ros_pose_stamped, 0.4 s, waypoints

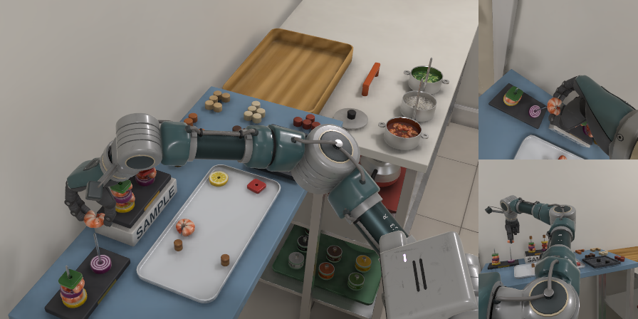R 678 -8 146, 1 0 -100, 99 16 1, 35, tips 14 21 124, 24 71 126, 6 71 125, -10 43 57, -22 41 52. Base. Camera 27 513 957, 42 -64 -65, -83 -55 0
pose: {position: {x: 0.6783, y: -0.0082, z: 0.1459}, orientation: {x: 0.649, y: 0.761, z: 0.002, w: 0.002}}
gripper: {position: 0.0355}
thumb: {thumb_x: 0.0143, thumb_y: 0.0207, thumb_z: 0.1244}
index: {index_x: 0.0237, index_y: 0.0710, index_z: 0.1256}
middle: {middle_x: 0.0064, middle_y: 0.0713, middle_z: 0.1253}
ring: {ring_x: -0.0100, ring_y: 0.0426, ring_z: 0.0571}
little: {little_x: -0.0215, little_y: 0.0406, little_z: 0.0522}
base: {forward: 0.0000, left: 0.0000, turn_left: 0.000}

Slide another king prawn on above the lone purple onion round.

pose: {position: {x: 0.6794, y: 0.0039, z: 0.1182}, orientation: {x: 0.649, y: 0.761, z: 0.001, w: 0.003}}
gripper: {position: 0.0206}
thumb: {thumb_x: 0.0141, thumb_y: 0.0277, thumb_z: 0.1234}
index: {index_x: 0.0234, index_y: 0.0690, index_z: 0.1253}
middle: {middle_x: 0.0063, middle_y: 0.0666, middle_z: 0.1241}
ring: {ring_x: -0.0101, ring_y: 0.0429, ring_z: 0.0570}
little: {little_x: -0.0212, little_y: 0.0406, little_z: 0.0521}
